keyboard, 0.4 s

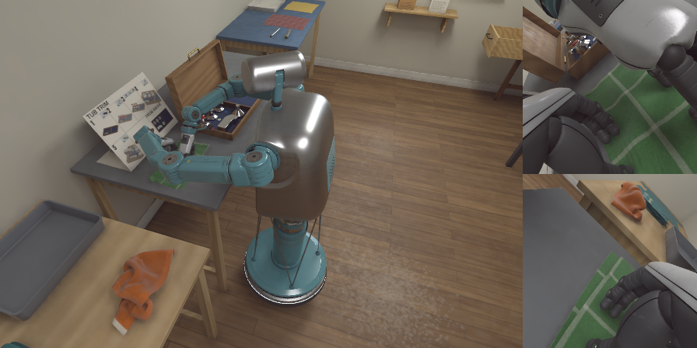R -320 989 1100, 0 100 0, -31 0 -95, 37, tips 15 21 124, 23 73 125, 6 73 125. L -417 989 1130, 0 100 -1, -31 -1 -95, 38, tips 15 -21 125, 24 -74 125, 7 -73 125. Base. Camera 1824, 1 69 72, 100 -1 0

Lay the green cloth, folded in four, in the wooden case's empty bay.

R> f2 x6 thumb 0 5 0 index 0 -5 0 middle 0 -5 0 L> f3 x5 thumb 0 -4 -1 index 0 4 0 middle 0 4 0
